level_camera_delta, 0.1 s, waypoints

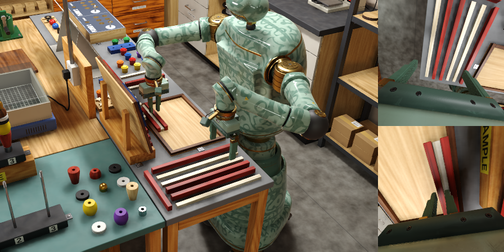R -107 1056 1629, 1 100 0, -88 1 -47, 20. L 140 944 1245, 1 100 1, -47 -1 88, 110. Base. Camera 1101, 2 57 82, 100 -3 0

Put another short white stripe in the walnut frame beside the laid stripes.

R494482525500512500509 L500500501501499500500 B500500500
